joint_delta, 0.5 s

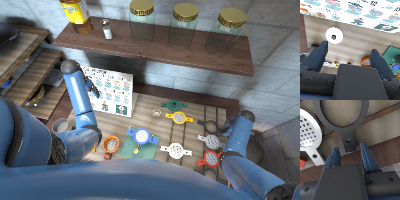R joints 28 17 60 0 -77 -104, 472 -423 823, 0 1 -100, 97 -24 -1, 46. L joints 31 16 99 0 -115 -31, 457 445 1030, 0 0 -100, 0 -100 0, 94. Torso joints 825. Base. Camera 95 13 1734, 48 10 -87, 19 -98 0

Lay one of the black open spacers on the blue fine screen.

R498516437497549502460
